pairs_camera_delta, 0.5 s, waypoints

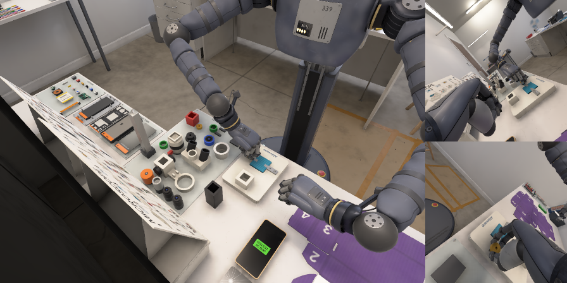R 127 37 907, 5 65 76, 89 32 -34, 13, tips 13 31 123, 22 60 125, -1 59 125, -10 42 56, -22 42 51. L 200 137 672, -28 29 91, 60 80 -7, 0, tips 21 -44 80, 18 -47 124, 6 -44 74, -10 -40 66, -22 -39 60. Base. Camera 754, -5 -66 -75

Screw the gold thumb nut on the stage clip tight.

R: position x=-1 y=+2 z=-2 rotation rx=+0.1 ry=+0.3 rz=+0.4 grip=-13 thumb thumb_x=+0 thumb_y=+4 thumb_z=-1 index index_x=+0 index_y=-2 index_z=-1 middle middle_x=+1 middle_y=-3 middle_z=-1 ring ring_x=-1 ring_y=+0 ring_z=+1 little little_x=+1 little_y=-1 little_z=+0 | L: position x=+0 y=+2 z=+0 rotation rx=+0.1 ry=+0.0 rz=+0.0 thumb thumb_x=+1 thumb_y=-1 thumb_z=+1 index index_x=+0 index_y=-1 index_z=+1 middle middle_x=+0 middle_y=+0 middle_z=+0 ring ring_x=+0 ring_y=+0 ring_z=+0 little little_x=+0 little_y=+0 little_z=+1 | base forward=+0 left=+0 turn_left=+0.0
